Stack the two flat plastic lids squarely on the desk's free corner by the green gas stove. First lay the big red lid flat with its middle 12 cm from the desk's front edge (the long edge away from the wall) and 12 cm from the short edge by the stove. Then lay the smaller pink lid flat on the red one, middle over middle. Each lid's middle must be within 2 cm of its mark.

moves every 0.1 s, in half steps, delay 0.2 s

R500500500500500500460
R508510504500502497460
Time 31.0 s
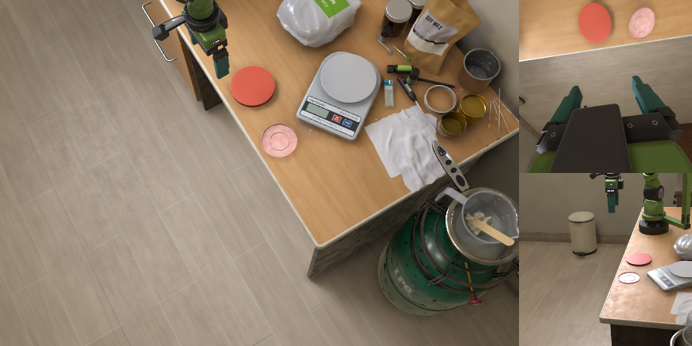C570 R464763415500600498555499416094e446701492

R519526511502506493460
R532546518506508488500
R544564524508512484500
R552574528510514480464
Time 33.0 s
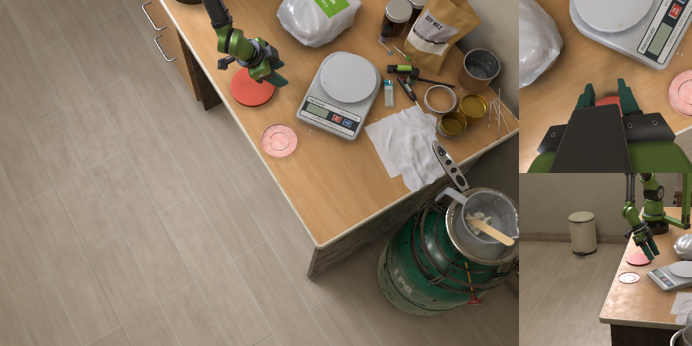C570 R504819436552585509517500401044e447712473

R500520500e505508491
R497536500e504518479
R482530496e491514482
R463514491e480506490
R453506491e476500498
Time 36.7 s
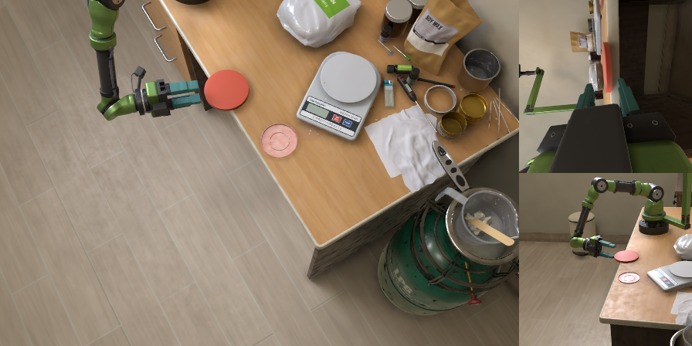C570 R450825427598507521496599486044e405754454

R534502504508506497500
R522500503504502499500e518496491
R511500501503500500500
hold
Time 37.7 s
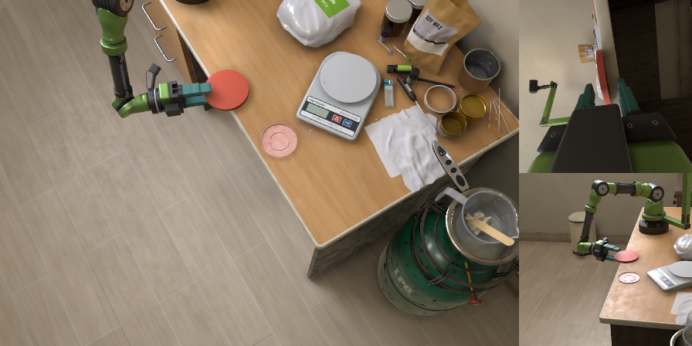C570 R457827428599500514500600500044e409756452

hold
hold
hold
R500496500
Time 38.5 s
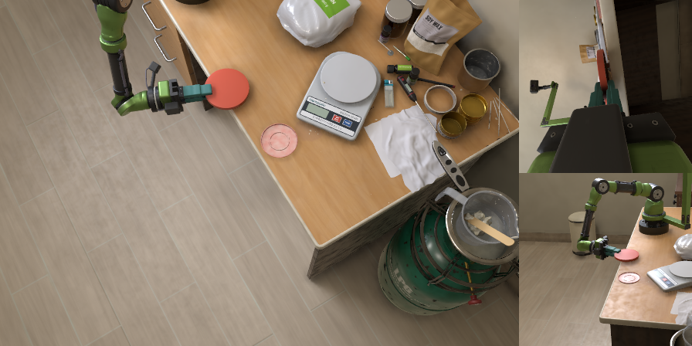C570 R458823427599501513499600500010e409754452

R560456446500512510500
R574478432501514512500e575470490
R581490428503516513500e583480489
R582492426501518514500
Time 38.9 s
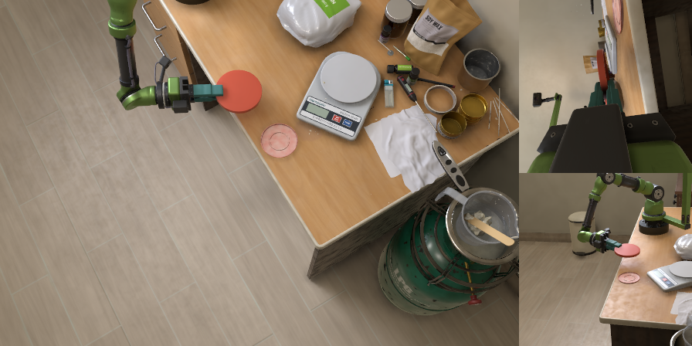C570 R469811418600508505492600501010e418740454

R582492426501518514500
R582492426501518514500
R581494425501518514500
R581492425501518514500
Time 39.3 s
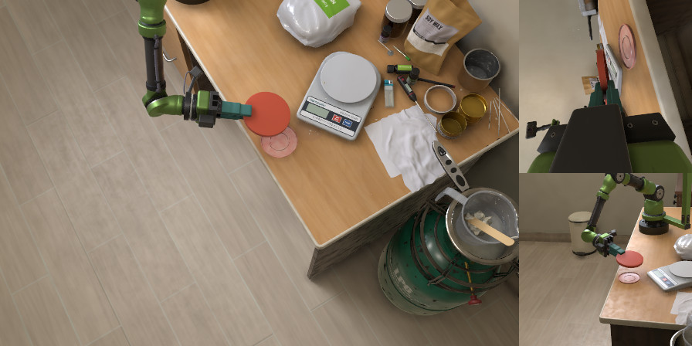C570 R486809402598518493482598504010e435737452

R579492426501518514500
R579492426501518514500e565510503
R579494426501518514500e565518503
R579496426500516513500e558524500
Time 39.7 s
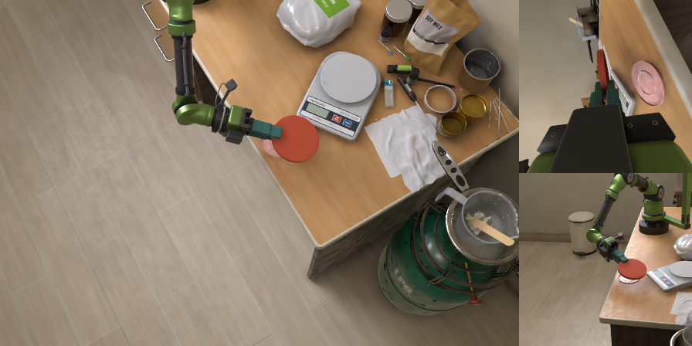C570 R504807386594528481472596508010e449736452

R571504432501516512500e550534496
R562516442500514510500
R544530459501508507500
R528538474500504503500
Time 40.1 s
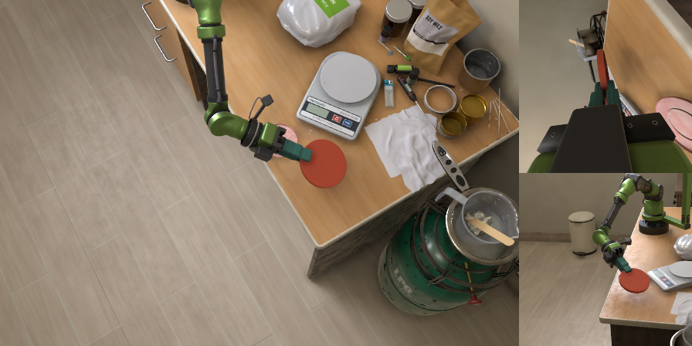C570 R520807371588537472465593512010e462742452

R515542483
R511536489
R505524494
R502510496
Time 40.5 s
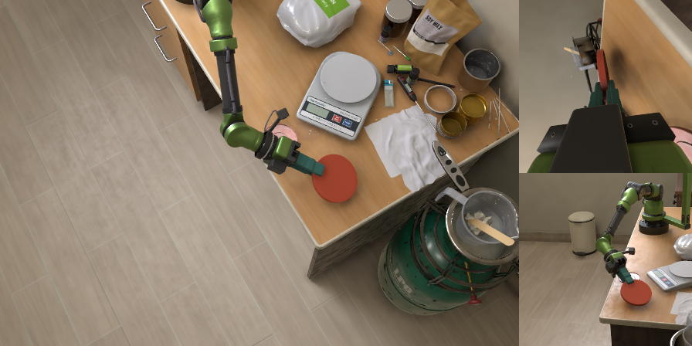C570 R526814366587539470463592513010e466751449

hold
hold
hold
R500502500500500500522
hold
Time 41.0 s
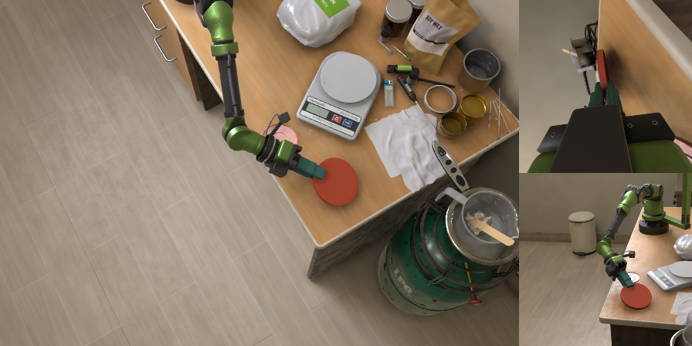C570 R527817365587539469463592513010e466755448

hold
hold
hold
hold
R497504502502500506500
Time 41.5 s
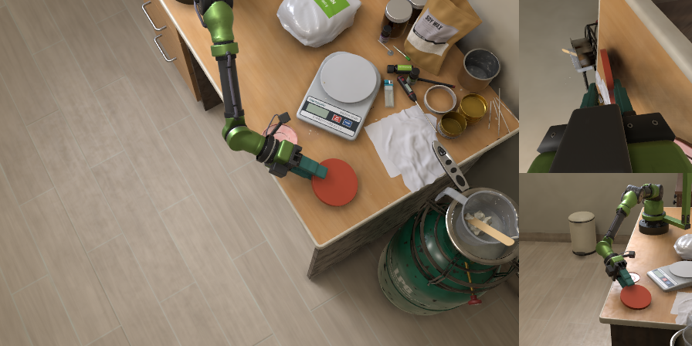C570 R527817365587539469463592513032e466755448

R492512503505500514500
R489518506507500519500
R488522507508500527500
R488520507508500527500
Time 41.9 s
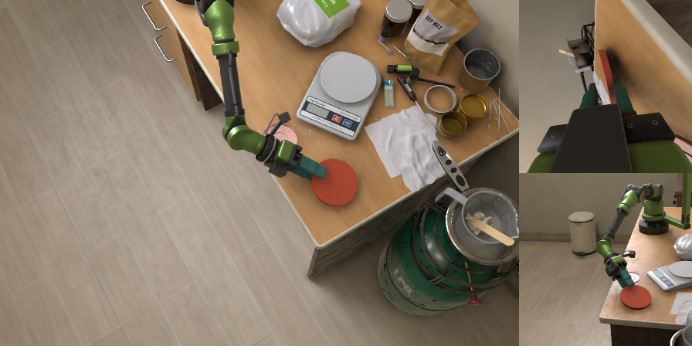C570 R526818365585543470459590515032e467754449

R486512505507500519500
R484506505505500516500
R478502507505500519500
R472494509501496524500
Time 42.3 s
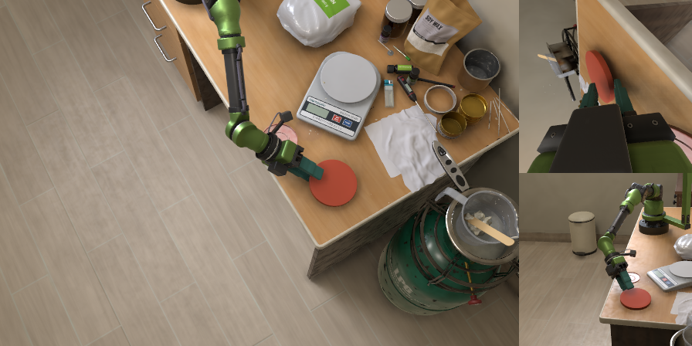C570 R523822366576559473444581520032e470753451

R470482510494490528500
R469476512488486527500
R470476513486486528500
R468482517485484529500
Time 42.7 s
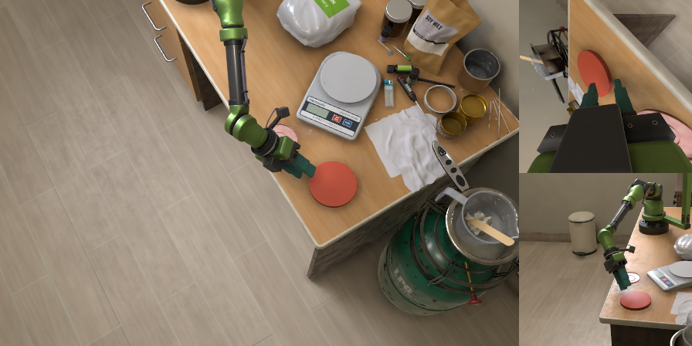C570 R517821368565571475430570517032e473748453

R466492524484484528500e520462530
R461500528484484528500
R462504529485484529500
R460506531485484529500
